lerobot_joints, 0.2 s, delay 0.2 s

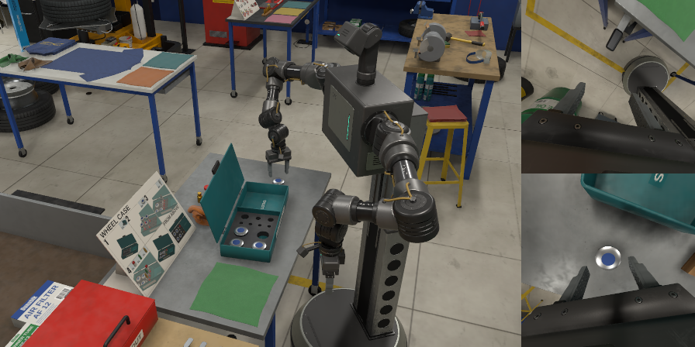R joints 65 71 -122 124 -42 -35 -145, 242 -417 909, 0 0 -100, 100 9 0, 70. L joints 94 77 -111 130 -76 -10 126, 329 451 1071, 0 0 -100, -26 -97 0, 79. Torso joints 933. Base. Camera 773 1464 2168, -19 -82 -54, -97 24 -2
{"right_j1.pos": 64.8, "right_j2.pos": 70.5, "right_j3.pos": -122.5, "right_j4.pos": 123.7, "right_j5.pos": -42.3, "right_j6.pos": -34.8, "right_j7.pos": -145.2, "right_grip.pos": 64, "left_j1.pos": 94.1, "left_j2.pos": 77.1, "left_j3.pos": -110.9, "left_j4.pos": 129.8, "left_j5.pos": -76.3, "left_j6.pos": -9.7, "left_j7.pos": 126.1, "left_grip.pos": 72, "t1.pos": 933.1, "forward.pos": 0.0, "left.pos": 0.0, "turn_left.pos": 0.0}

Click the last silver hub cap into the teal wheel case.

{"right_j1.pos": 64.1, "right_j2.pos": 70.8, "right_j3.pos": -122.5, "right_j4.pos": 123.2, "right_j5.pos": -41.1, "right_j6.pos": -34.8, "right_j7.pos": -146.0, "right_grip.pos": 64, "left_j1.pos": 94.2, "left_j2.pos": 77.1, "left_j3.pos": -110.9, "left_j4.pos": 129.8, "left_j5.pos": -76.4, "left_j6.pos": -9.8, "left_j7.pos": 126.2, "left_grip.pos": 72, "t1.pos": 933.0, "forward.pos": 0.1, "left.pos": 0.0, "turn_left.pos": 0.0}
